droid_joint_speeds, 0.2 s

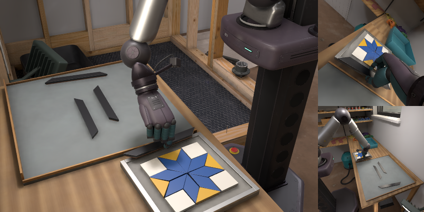R joints 0 53 16 96 42 37 -121, 488 203 45, 0 -1 -100, -8 100 -1, 10, tips 15 29 124, 15 64 125, 7 44 65, -10 42 59, -21 41 53. Torso joints 691. Base. Camera 794 858 650, -34 -75 -57, -91 41 0

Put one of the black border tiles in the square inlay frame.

[0.01, 0.03, 0.01, -0.02, -0.01, -0.01, -0.01, 1.00, 0.000, 0.000, 0.000, 0.000, 0.000, 0.000, 0.000, 0.000, 0.000, 0.000, 0.000, 0.000, 0.000, 0.000, 0.000, 0.000, 0.000, 0.000, 0.00]
